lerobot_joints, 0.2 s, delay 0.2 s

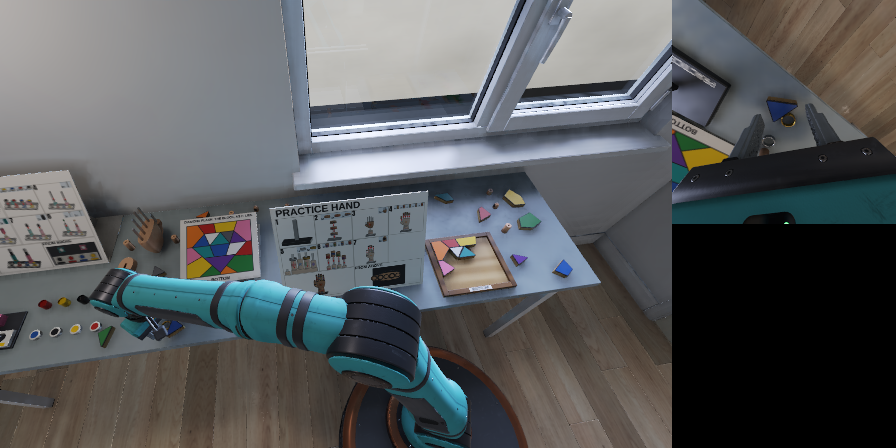R joints -48 20 92 0 68 16, 574 578 49, 0 -1 -100, -54 84 0, 58. Camera 140 298 898, 51 -26 -82, -45 -89 1
{"j1.pos": -48.4, "j2.pos": 20.0, "j3.pos": 92.3, "j4.pos": -0.2, "j5.pos": 67.8, "j6.pos": 15.6, "grip.pos": 53}

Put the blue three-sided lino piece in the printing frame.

{"j1.pos": -48.3, "j2.pos": 20.2, "j3.pos": 92.9, "j4.pos": -0.2, "j5.pos": 66.9, "j6.pos": 15.5, "grip.pos": 53}
